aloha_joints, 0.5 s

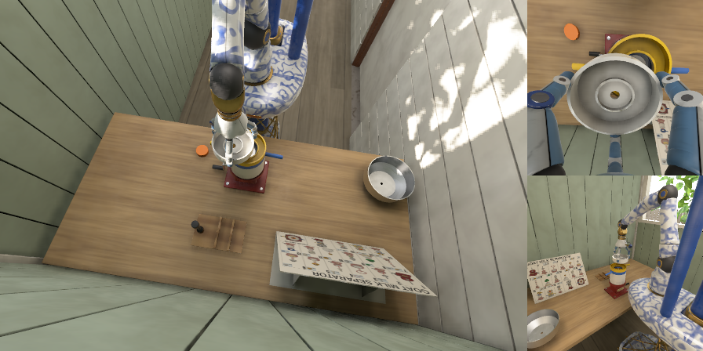R joints 24 12 27 117 -7 52 -57, 437 6 297, 0 0 -100, 43 90 0, 121, tips 0 -70 148, 59 34 148, -59 34 148. Torso joints 575. Base. Camera 800 120 942, -39 -1 -92, -16 98 6
[0.413, 0.209, 0.479, 2.047, -0.126, 0.909, -0.992, 0.85, 0.000, -0.070, 0.148, 0.059, 0.034, 0.148, -0.059, 0.034, 0.148, 0.575, 0.000, 0.000, 0.000]

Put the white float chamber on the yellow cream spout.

[0.358, 0.145, 0.518, 2.129, -0.089, 0.892, -0.917, 0.75, 0.000, -0.053, 0.150, 0.036, 0.020, 0.150, -0.035, 0.021, 0.149, 0.575, 0.000, 0.000, 0.000]
